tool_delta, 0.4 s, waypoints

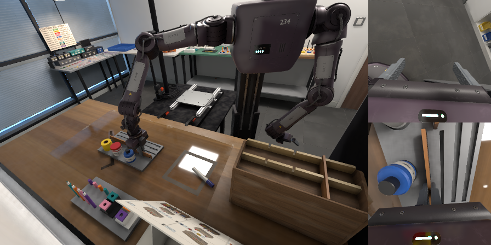R -292 645 628, 0 100 0, 49 0 87, 5. L 621 852 833, 68 72 14, 54 -36 -77, 110. Base. Camera 1576, -6 60 80, 100 10 0

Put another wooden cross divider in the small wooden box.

R486498422500500493495 L500500500 B500500500
